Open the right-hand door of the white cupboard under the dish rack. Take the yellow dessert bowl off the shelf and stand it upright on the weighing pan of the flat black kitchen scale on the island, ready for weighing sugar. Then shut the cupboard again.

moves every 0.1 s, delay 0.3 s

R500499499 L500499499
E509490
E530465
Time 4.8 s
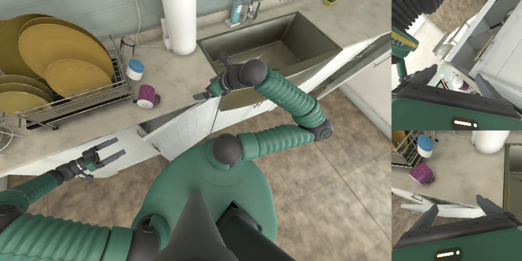C569 R505621351453578541565500576110e601603294 L402658294575528560434540563110e391578226 E453569

R501498499 E556436
E572417
E570420
E550443
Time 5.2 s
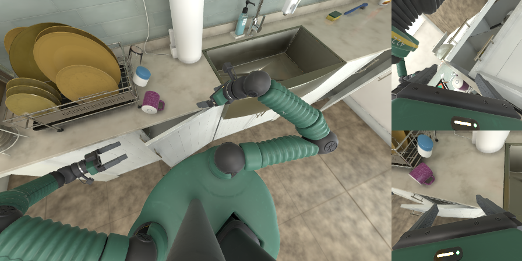C562 R517623347458578546573500568110e607604280 L408660301581528552441540570110e390579235 E459562

hold
hold
hold
hold
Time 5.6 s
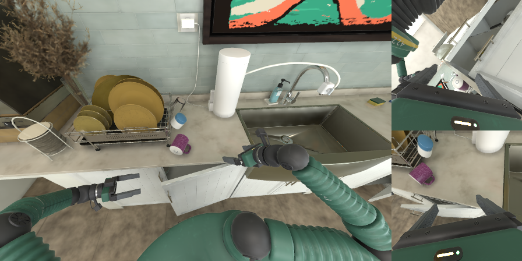C546 R545628333470578555588500548110e615609246 L427665316591528530460540582110e393585256 E474545

hold
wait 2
B499503498
B497509495
B494516490
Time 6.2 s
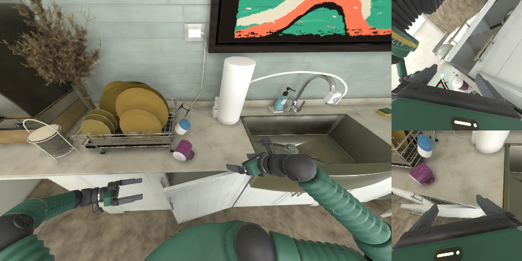C545 R546629333471578555588500547110e615610245 L428665317591528529461540583110e394585257 E474545

B491523485
B488531481
B486537477
R497497497 B484542474
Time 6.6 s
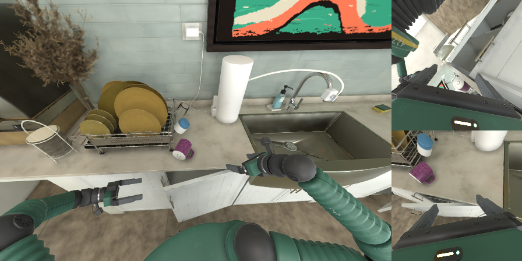C545 R545629332471578555588500547110e613609244 L427665316591528529461540583110e392585256 E474545

B483547471
L500498499 B481552467
B480557464
B478560463
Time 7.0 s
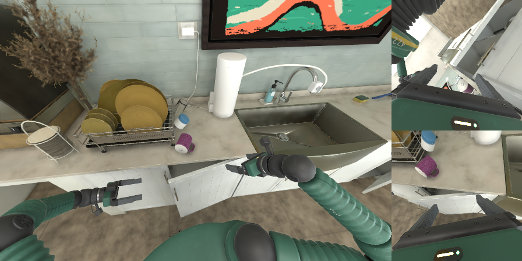C545 R545629332471578555588500547110e614609244 L427665316591528529461540583110e392585256 E474545

B478562461
B477564460
B477565460
B477565460
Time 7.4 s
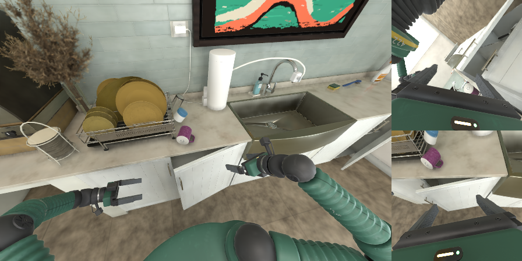C545 R545628332471578555588500547110e614609245 L428665316591528529461540583110e393585257 E474545

B477564460
B478562461
B479560463
B480557465
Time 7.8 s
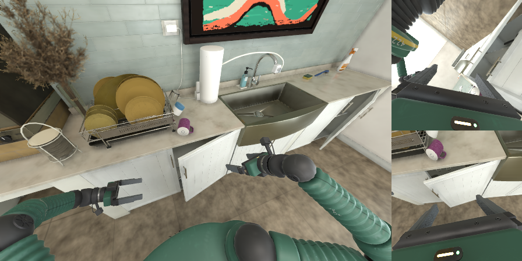C545 R546628333471578556588500547110e617610250 L428665317591528529461540583110e396585258 E474545

B481552467
B482547470
B484542473
B487537477
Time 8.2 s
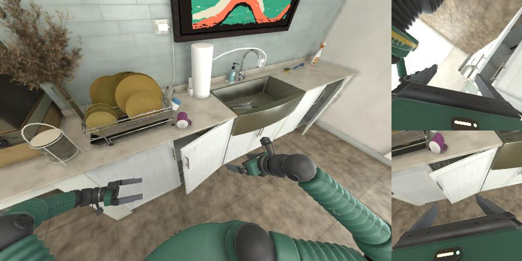C545 R546628333471578556588499547110e616610246 L429665317592528529461540583110e394585258 E474545

B489530481
B491523485
B494516490
B496509494
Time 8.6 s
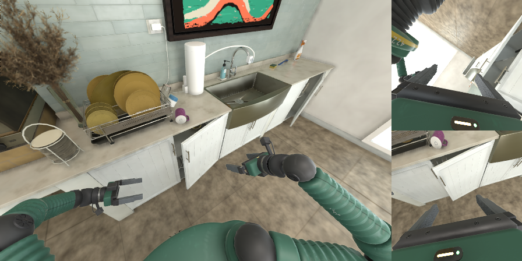C545 R546628333471578556588499547110e616610246 L429665317592528529461540583110e395585258 E474545

hold
hold
hold
hold
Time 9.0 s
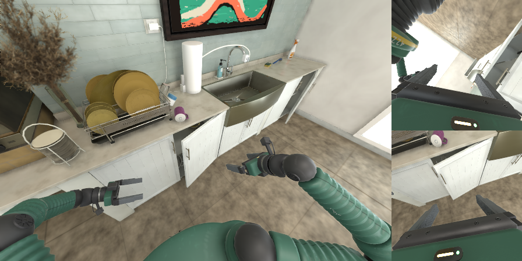C545 R547628333471578556588499547110e616610246 L429665317592528529461540583110e395585258 E474545

hold
hold
R500500499 L500500499
R500503499e500504500 L500503499e500504500
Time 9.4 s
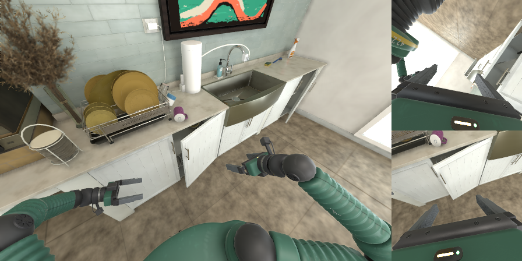C545 R546629333471578555588500547110e615610245 L429665317591528529461540583110e394585257 E474545

R500506499e500508500 L500506499e500508500
R500510499e500512500 L500510499e500512500
R500513499e500515500 L500513499e500515500
R500516499e500518500 L500516499e500518500
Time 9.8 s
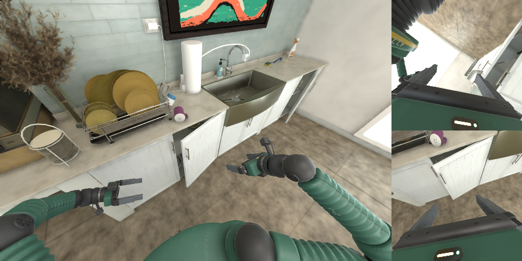C545 R546629333471578555588500547110e615610245 L429665317591528529461540583110e394585257 E474545

R500519499e500520500 L500519499e500521500
R500522499e500523500 L500523499e500524501
R500526499e500526499 L500526499e499526501
R500525499e500525499 L500525499e499526501
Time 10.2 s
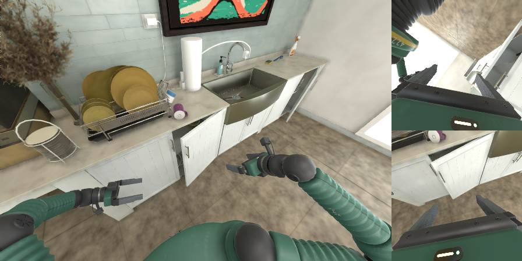C545 R546629333471578555588500547110e615610245 L429665317591528529461540583110e394585257 E474545

R500523498e500524500 L500523499e499524501
R500519498e500521501 L500519499e500520500
R500518499e500519501 L500518499e500519500
R500517499e500518500 L500517499e500519500
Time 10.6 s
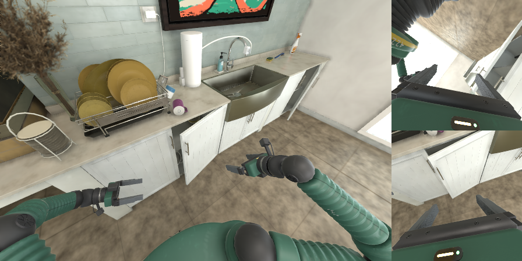C545 R546630333471578555588500547110e615611244 L429667316592528529461540583110e393586257 E474545

R500518499e500519500 L500519499e500520500
R500518499e500520500 L500518500e500520500
R500518499e500520501 L500518500e500520500
R500518499e500519501 L500518499e500519500
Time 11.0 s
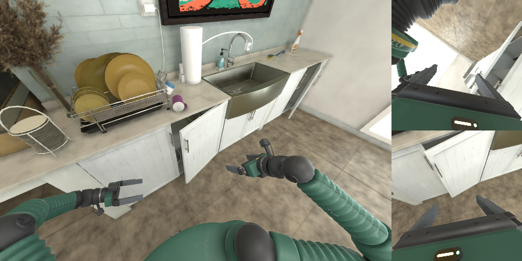C545 R546630333471578555588500547110e615611245 L429667316591528529461540583110e393586257 E474545

R500518499e500519500 L500518499e500519500
R500518499e500519500 L500518499e500520500
R500518499e500519500 L500518499e501520500
R500520499e500521500 L500520499e500521500
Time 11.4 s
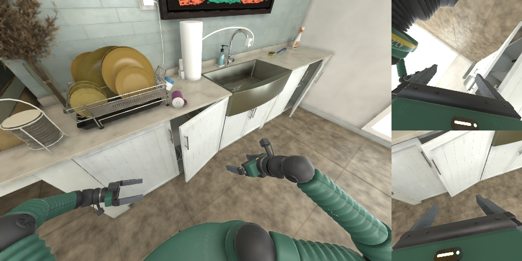C545 R546631333471578555588500547110e615611245 L429667317591528529461540583110e393586257 E474545

R500518499e500520501 L500518499e500520500
R500517499e500519501 L500518499e500520500
R500519499e500520500 L500519499e500521500
R500520499e500521500 L500520499e500522500
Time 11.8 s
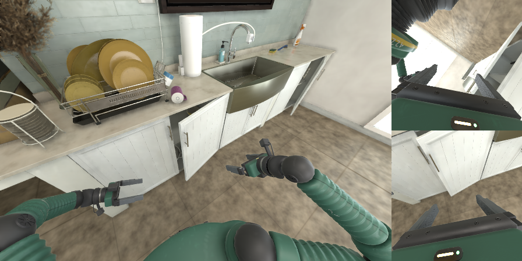C545 R546630333471578555588500547110e615611245 L429667317591528529461540583110e393586257 E474545

R499521499e500522500 L500521499e500522500
R499520499e500521501 L500520499e500521500
R500518499e500520501 L500519500e500520500
R500517499e500519500 L500517500e500520500
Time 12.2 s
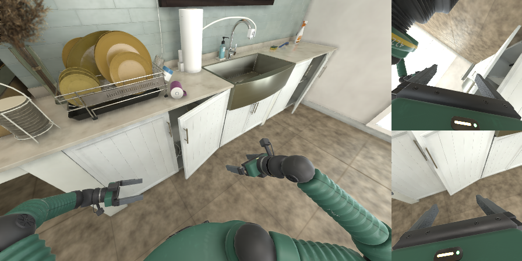C545 R546630333471578555588500547110e615611245 L429667316591528529461540583110e393586257 E474545

R500519499e500521500 L500519499e500521500
R500520499e500522500 L500520499e500521500
R500520499e500521500 L500520499e500521501
R500518499e500519500 L500518499e500520500
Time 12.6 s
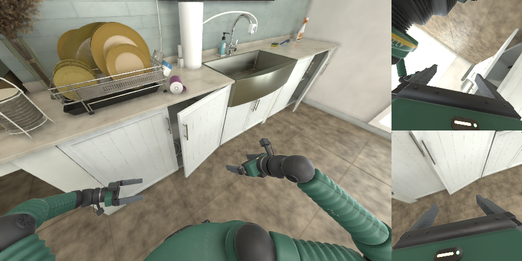C545 R546630333471578555588500547110e615611245 L429667317591528529461540583110e393586257 E474545

R500519499e500520500 L500519499e500521500
R500521499e500522500 L500521499e500522500
R500521499e500522500 L500521500e500522500
R500519499e500521501 L500519500e500521500
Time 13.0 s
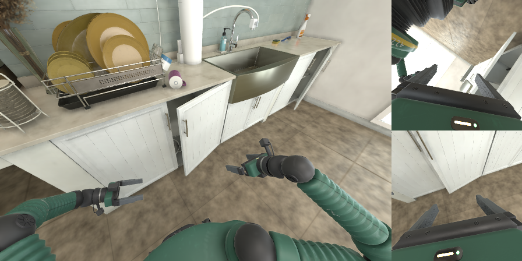C545 R546630333471578555588500547110e615611245 L429667317591528529461540583110e393586257 E474545

R500518499e500520501 L500519499e500521500
R500519499e500520500 L500519499e500521500
R500520500e500521500 L500520499e500521500
R500518499e500520501 L500518500e501520500
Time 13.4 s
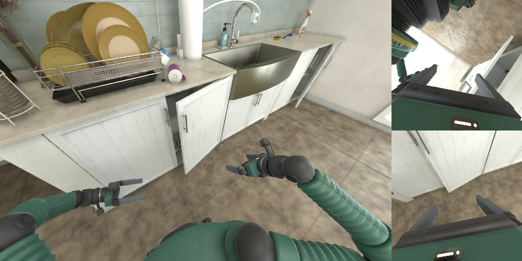C545 R546630333471578555588500547110e615611245 L429667317591528529461540583110e393586257 E474545

R500515499e500518501 L500515500e501518499
R500512499e500514501 L500511499e501514499
R500508499e500510501 L500508499e501510499
R500504500 L500505499
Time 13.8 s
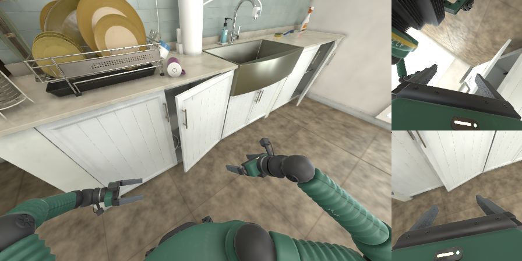C545 R546629333471578555588500547110e615610245 L429666317591528529461540583110e394585257 E474545

hold
R500500499
hold
hold
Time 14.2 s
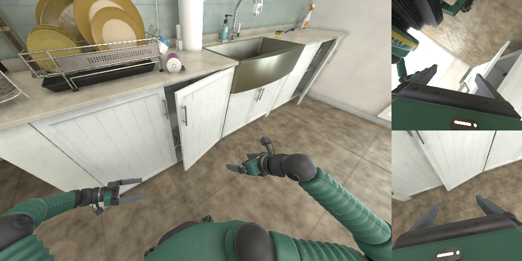C545 R546628333471578555588500547110e615610245 L429665316591528529461540583110e394585257 E474545

hold
R499499500
R497499504500500501500
R493499509500501502500e499491509
R488501516499501503500e499483512
R483502522499502504500e498478518
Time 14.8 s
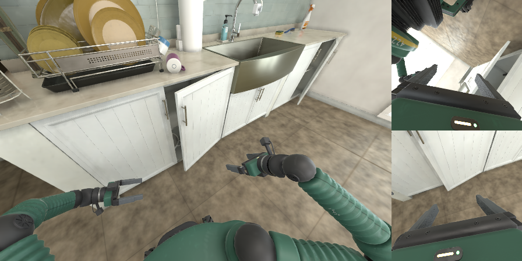C545 R545629333471578555588500547110e615609246 L429665317591528529461540583110e394585257 E474545

R479503528500503505500e495473523
R475505533500503505500e493468527
R472508537500503505500e489464531
R471510540501504505500e484461533
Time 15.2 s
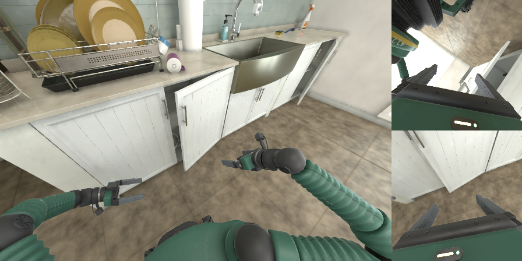C545 R540629341468577555589505545110e614600253 L429665316591528529461540583110e394585257 E474545

R471512541502504505500e478458533
R471512542504504505500e471455533
R473511542505504504500e464455531
R475507540506502503500e458455527
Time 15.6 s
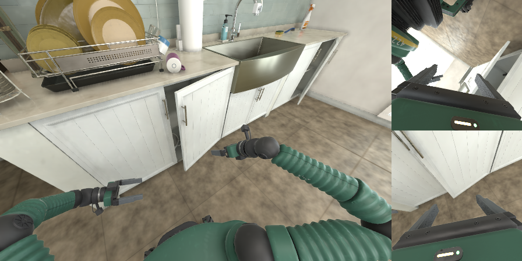C545 R528634357466576556591512540110e607583268 L429665316591528529461540583110e394584257 E474545

R478502538508500503500e452456522
R480494534509499503500e447457516
R482486530510497502500e444461509
R482478524510494501500e442465502
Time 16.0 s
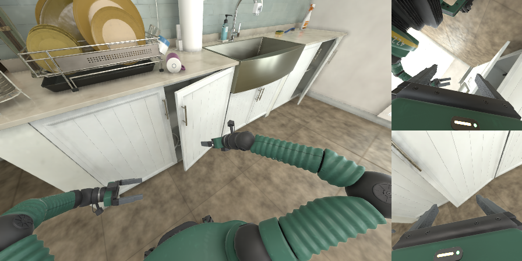C545 R517639375464570562592514538110e590565280 L429665316591528529461540583110e394584257 E474545

R482470518509492500500e443470495
R482463511508491500500e448476490
R482458505507491500500e453481485
R483457498506490499500e458485481
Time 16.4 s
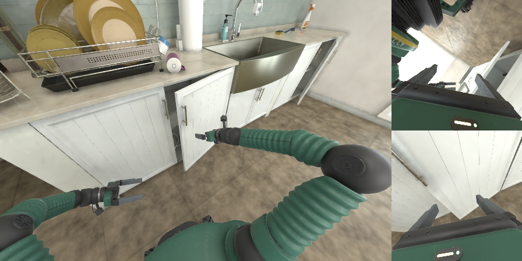C545 R509634387458561568589511545110e565549281 L429665316591528529461540583110e394584257 E474545

R484458492505491498500e463489479
R485460489504492498500e468492479
R487464487502493498500e474495480
R490469486501494498500
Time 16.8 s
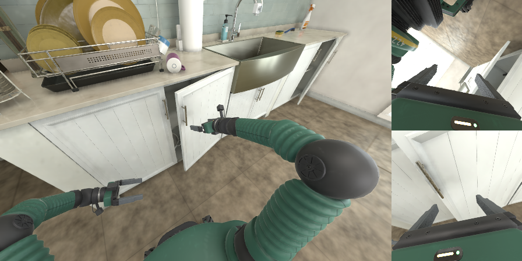C545 R501617388449555566581505558110e547542273 L429665316591528529461540583110e394584257 E474545

R493476488501495499500
R495483490501496499500
R497489494
hold
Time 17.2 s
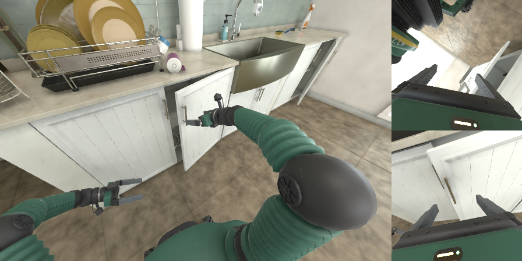C545 R496603383445555563576501565110e537541265 L429665316592528529461540583110e394584257 E474545

hold
hold
hold
hold
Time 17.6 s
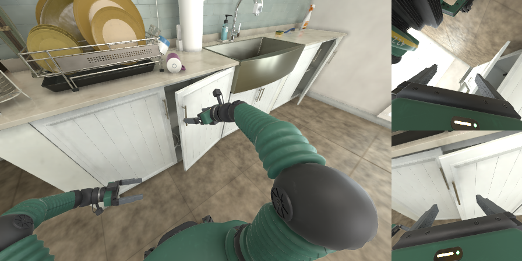C545 R495599381444555562574500567110e535541263 L429665316591528529461540583110e394584257 E474545

R502498499
hold
hold
hold
R500499500500500500460 L494505488500499503500
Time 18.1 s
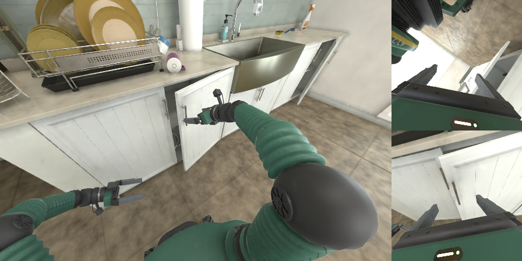C545 R495599381444555562574500567110e535541263 L429665316591528529461540583110e394584257 E474545

R500500500500500500460 L488513476499499506500
R499500500500500500460 L483518467499498508500
R499500501500500500460 L481521462498498509500
R499500501501500500460 L480523458498498510500
R498500501501500500473 L480524456498498511500
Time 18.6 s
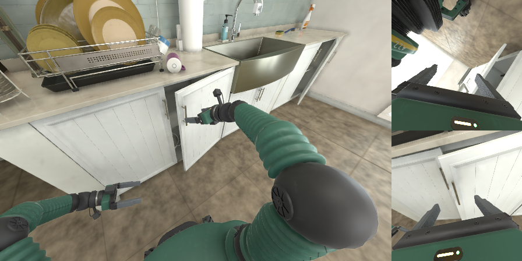C545 R495599381444555562574500567086e536541264 L425669310589533530458539582110e393582253 E474545

R498500501 L480524455498498512500
R499500502 L480524454497498512500
R499501501 L481524454497498512500
R499501501 L481524454497498513500
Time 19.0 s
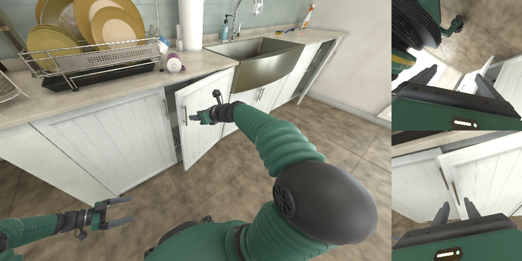C545 R494600382444554562574500567037e537541265 L417679292582547533449534579110e391579246 E474545

R499500501 L482524453497498513500
R499500502 L483523453497497513500
R499500502 L483523453497497514500
R499500502 L484522452497497514500
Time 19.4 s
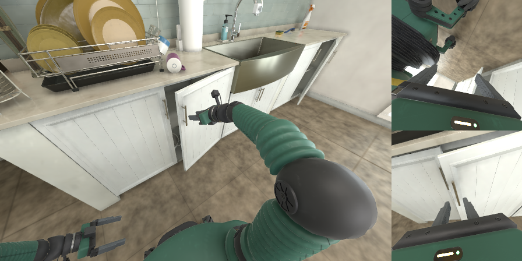C545 R493601383444554562574500567037e538541266 L409690272571562534441527576110e389576239 E474545

R500500502 L484522452497497514500
R499500501 L484521452497497515500
R499500501 L485520451496497516500
R499500501 L485519450496497516500
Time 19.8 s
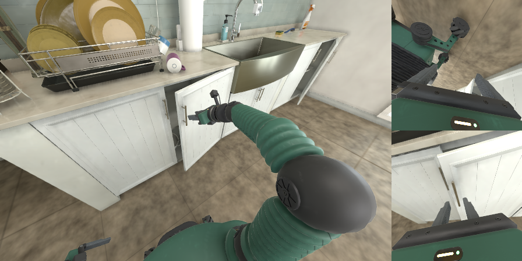C545 R492602384444555562574500567037e539541267 L402701252556575535433517572110e387575229 E474545

R499501501500500501500 L485518450496496517500
R499501501 L484517451496496517500
R500500501 L485514452496496518500
R500500502 L486512452496496518500
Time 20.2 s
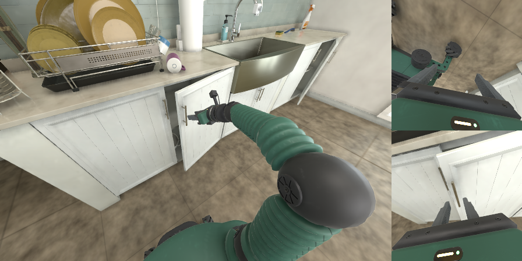C545 R492602385444554562574500567037e540541268 L395710231536587534427504568110e386574215 E474545

R500500501 L487508454497496519500
R500500501 L488506457497496518500
R500499501 L490502461497496516500
R500500501 L492500466497496515500
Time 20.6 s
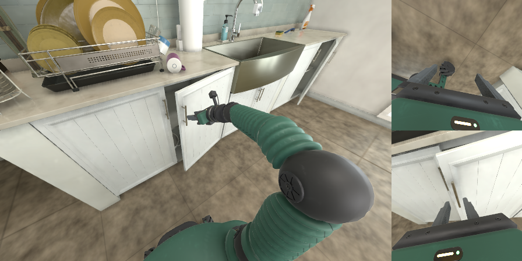C545 R491603386443554562574500567037e541541270 L389716211510595530424487564110e391574188 E474545

R500500501 L492498470497497513500e560517438
L493497478498497510500e536509470
R500500501 L496497485498498507500e515501490
L498498489499498505500e506499497
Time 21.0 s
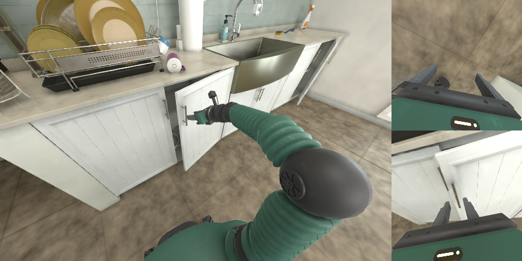C545 R491603386443554562574500567037e542542271 L385718196487596526425473560110e414580157 E474545

R500499500 L498498489499499505500e502498500
L498498490499499505500e500497502
L499498493500499504500e500498502
Le500499501
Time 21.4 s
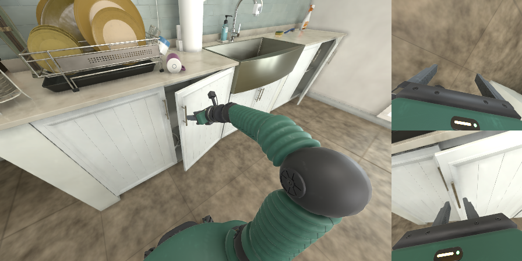C545 R490604386443554562574500567037e542542271 L383718189477594523426467559110e418580154 E474545

hold
L500498500
hold
hold
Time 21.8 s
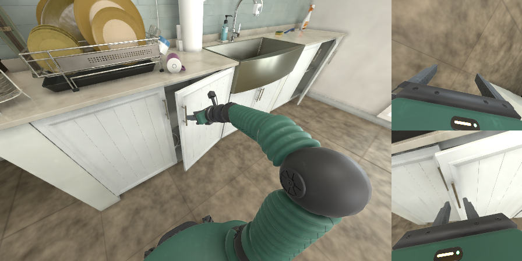C545 R490603386443554562574500567037e542542271 L382717187472593523427464559110e418579155 E474545

hold
L501498500
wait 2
L500498501
hold
R499501502
R494506508
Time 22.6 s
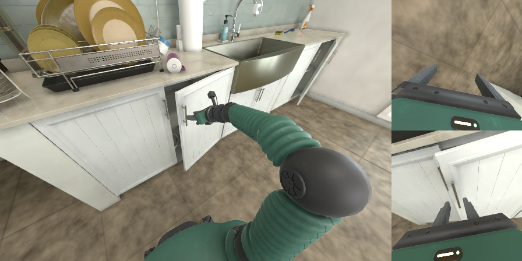C545 R490604386443554562574500567037e542542271 L382717187472593523427464559110e418579155 E474545

R488512515
R486514518
R487513516
R489510513
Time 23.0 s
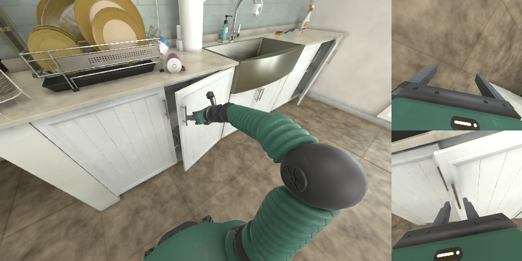C545 R487606390443554562574500567037e545543277 L382717187472593523427464559110e418579155 E474545

R492508511
R493506509
R493506508
R496503505500500499500
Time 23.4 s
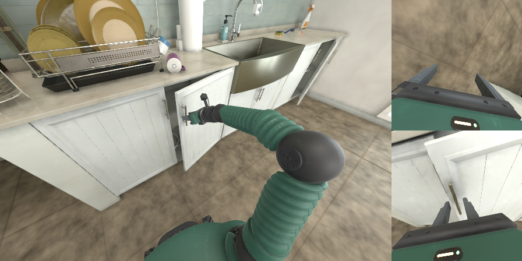C545 R482612396443554562574500567037e548546286 L382717187472593523427464559110e418579155 E474545

hold
hold
R500498499500500500462
R500499500
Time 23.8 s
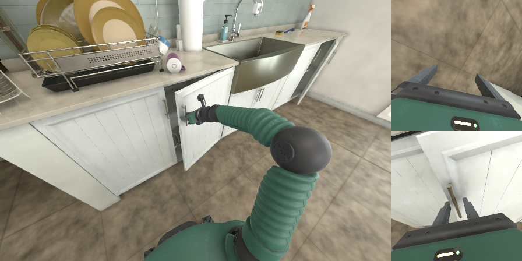C545 R480614398444555562574500567037e547547289 L382717187472593523427464559110e418579155 E474545

hold
hold
hold
hold
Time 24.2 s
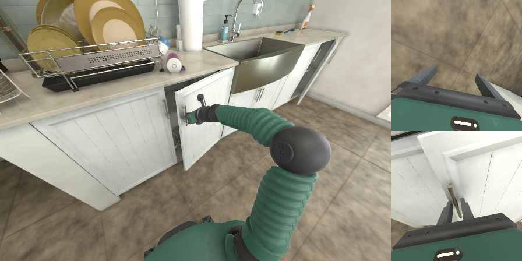C545 R480614398444555562574500567010e547547289 L382717187472593523427464559110e418579155 E474545

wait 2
R513498491
R526498482
R537498475500501501500
R542498473
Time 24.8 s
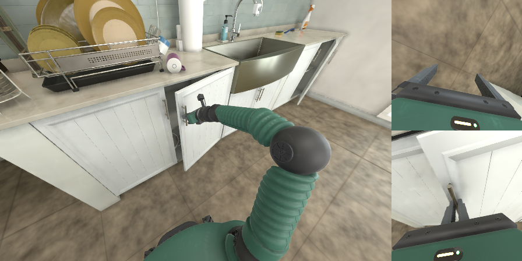C545 R482614396443555562574500568010e548547287 L382717187472593523427464559110e419579154 E474545

R547498473500500500500
R549499474
R550499476
R551499478
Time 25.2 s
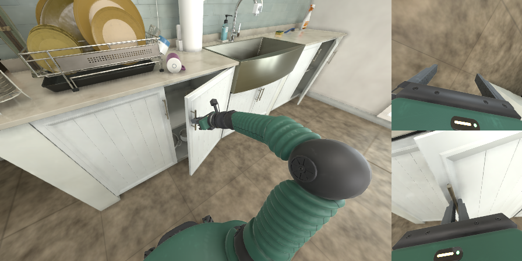C545 R498613385442554562573500568010e547543273 L382717187472593523427464559110e418579155 E474545

R552499480
R553499482499500500500
R554499485
R555500487
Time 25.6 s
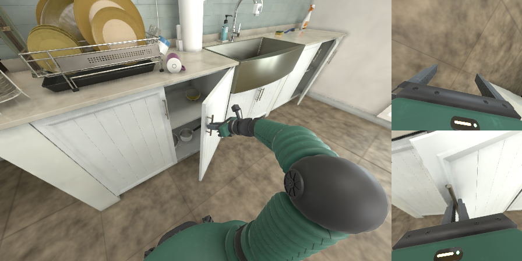C545 R520613375442554562573500568010e541541266 L382717187472593523427464559110e418579155 E474545

R556500490500500500500
R556500492
R557500494
R557500497
